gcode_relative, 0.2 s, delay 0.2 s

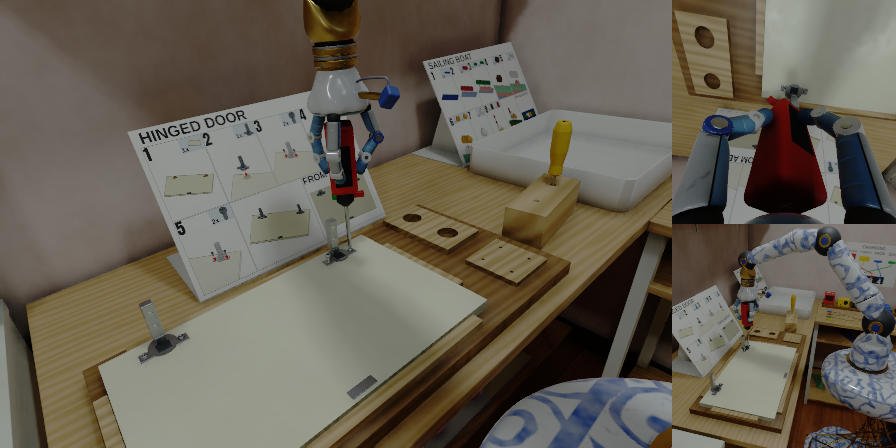R 585 -120 193, 0 -1 -100, 40 91 -1, 40, tips 0 -23 145, 20 14 146, -31 20 146. Base. Camera 136 256 416, 69 -54 -48, -65 -76 -9

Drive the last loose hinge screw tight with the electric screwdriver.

G91 G1 X-2.3 Y9.4 Z9.2 A0.0 B0.0 C0.0 S25.2
M100 (thumb) -1.0 -0.5 0.0
